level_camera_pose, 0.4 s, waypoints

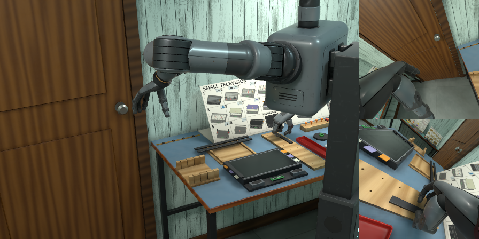R 462 943 1961, 0 100 1, -98 0 -22, 9, tips 17 29 108, 26 64 109, 6 44 75, -13 41 67. L -123 581 1464, -1 100 -1, 81 0 -59, 96, tips 17 13 122, 29 -106 123, 6 -107 125, -18 -107 121. Base. Camera 968, -2 39 92, 100 5 0
R615736740500600501402500478009t500500500i500500500m500500500r500500500 L469645616499600499581500441096t500500500i500500500m500500500r500500500 B500500500

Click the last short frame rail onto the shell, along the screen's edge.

R616738740500600501402500478009t500499500
